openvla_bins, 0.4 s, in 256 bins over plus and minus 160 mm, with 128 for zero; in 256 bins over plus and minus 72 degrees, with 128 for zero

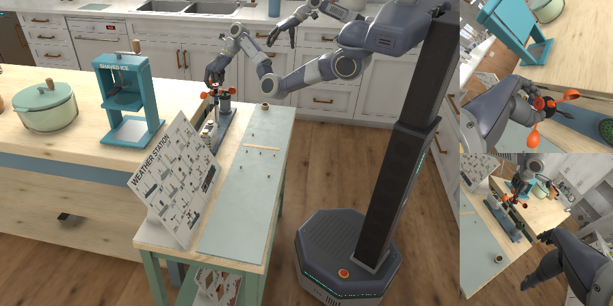R 247 -516 1631, -15 81 57, -97 0 -25, 96, tips 15 -12 123, 21 106 124, 4 106 125, -13 107 122, -28 104 102. L -63 -300 1488, 2 79 61, 86 -32 39, 32, tips 15 -23 124, 23 -70 125, 6 -70 125, -10 -40 65, -22 -40 58. Base. Camera 1705, -2 -80 -61

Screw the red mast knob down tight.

128 128 128 128 128 128 255 128 128 128 128 128 128 128 128 128 128 128 128 128 128 128 129 128 128 127 118 120 86 128 128 128 128 128 128 128 128 128 128 128 128 128 129 129 128 128 128
